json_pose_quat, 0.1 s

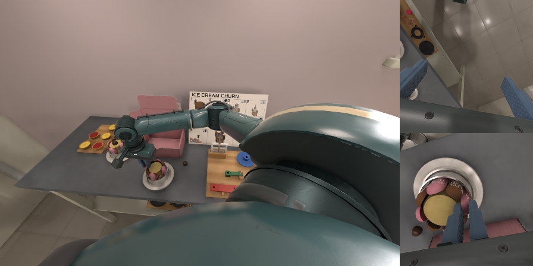R 468 -102 88, 0 -1 -100, 78 63 -1, 10. L 300 230 386, 0 0 -100, 0 100 0, 110. Base. Head -43 45. Camera 89 -56 579, 52 -49 -70, -69 -73 0
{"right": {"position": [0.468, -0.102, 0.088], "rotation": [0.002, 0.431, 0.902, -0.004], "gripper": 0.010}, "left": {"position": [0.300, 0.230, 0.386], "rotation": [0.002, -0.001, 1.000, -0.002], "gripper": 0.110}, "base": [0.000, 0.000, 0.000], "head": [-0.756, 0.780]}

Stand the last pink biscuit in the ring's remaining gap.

{"right": {"position": [0.468, -0.102, 0.089], "gripper": 0.025}}
